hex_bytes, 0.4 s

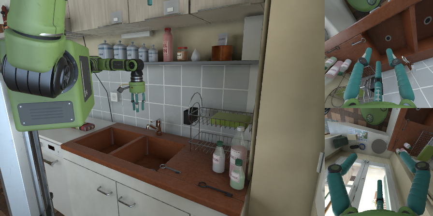R -21 -158 562, 0 100 0, -22 0 98, 102. L -135 251 993, 0 100 0, -86 0 51, 41. Camera 1376, 0 24 97, 100 2 0

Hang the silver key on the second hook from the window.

80080080080080080000180F4E8B737F97F562E9A2
